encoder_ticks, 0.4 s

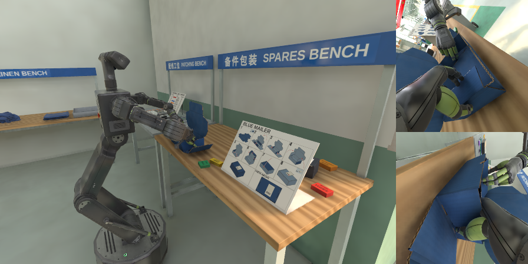R joints 65 59 -95 112 44 -17 -28, 491 -149 28, 67 2 -74, 0 100 3, 0, tips 16 41 124, 24 53 125, 6 52 124, -10 43 56, -22 42 50. L joints 80 44 -95 103 93 -40 -46, 478 75 77, 30 -4 -95, 7 100 -2, 57, tips 16 -15 125, 23 -92 125, 6 -83 123, -9 -40 60, -21 -40 54. Torso joints 452. Base. Camera -118 -1263 543, 47 83 -31, 86 -50 -3
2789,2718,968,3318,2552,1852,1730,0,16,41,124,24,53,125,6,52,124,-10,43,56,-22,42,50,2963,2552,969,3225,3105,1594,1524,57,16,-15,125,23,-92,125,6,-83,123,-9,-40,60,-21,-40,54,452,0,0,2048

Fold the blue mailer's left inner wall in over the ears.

2784,2719,967,3312,2547,1861,1728,1,20,74,107,21,41,120,4,35,113,-10,42,56,-21,41,51,2974,2540,953,3224,3074,1577,1557,42,19,-50,115,22,-67,124,6,-71,123,-10,-42,57,-21,-41,52,452,0,0,2049
